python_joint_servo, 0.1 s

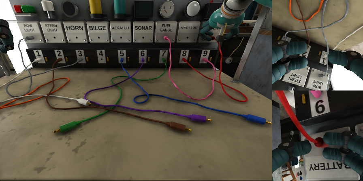R joints 67 48 -27 90 18 -77 -30, 728 -309 135, 77 -24 -59, 36 93 9, 14, tips 0 -17 129, 12 15 130, -12 14 130. L joints 120 104 -114 135 43 -48 10, 503 336 130, 67 0 -74, -26 93 -24, 26, tips 0 22 130, 12 -21 130, -12 -21 130. Torso joints 414. Base. Head 0 29. Camera 191 0 191, 88 0 -48, 0 -100 0
right.servo_j([1.174, 0.834, -0.465, 1.574, 0.306, -1.336, -0.532])
right.gripper.move(0.014)
right.move_thumb(0.000, -0.017, 0.129)
right.move_index(0.012, 0.015, 0.130)
right.move_middle(-0.012, 0.014, 0.130)
left.servo_j([2.102, 1.814, -1.985, 2.362, 0.750, -0.838, 0.183])
left.gripper.move(0.026)
left.move_thumb(0.000, 0.022, 0.130)
left.move_index(0.012, -0.021, 0.130)
left.move_middle(-0.012, -0.021, 0.130)
torso.move(0.414)
base.move(0.000, 0.000, 0.000)
head.move(-0.001, 0.499)

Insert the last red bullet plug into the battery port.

right.servo_j([1.172, 0.856, -0.449, 1.645, 0.324, -1.400, -0.527])
right.gripper.move(0.026)
right.move_thumb(0.000, -0.022, 0.130)
right.move_index(0.012, 0.021, 0.131)
right.move_middle(-0.012, 0.022, 0.131)
left.move_index(0.012, -0.022, 0.130)
